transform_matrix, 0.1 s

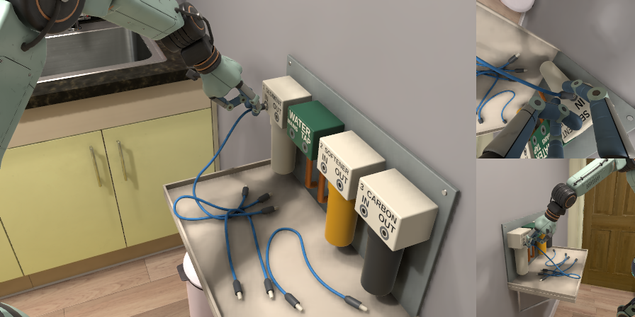R 520 405 1044, 54 6 -84, 83 11 54, 31, tips 0 28 103, 18 10 147, -18 10 147. Camera 270 -487 1564, 20 79 -58, 97 -26 -2
matrix: -0.123 0.833 0.540 0.520 0.992 0.105 0.063 0.405 -0.004 0.543 -0.839 1.044; gripper: 0.031; thumb: 0.000 0.028 0.103; index: 0.018 0.010 0.147; middle: -0.018 0.010 0.147

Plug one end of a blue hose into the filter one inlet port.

matrix: -0.123 0.833 0.539 0.520 0.992 0.105 0.064 0.405 -0.004 0.543 -0.840 1.044; gripper: 0.029; thumb: 0.000 0.028 0.102; index: 0.015 0.008 0.147; middle: -0.015 0.008 0.147
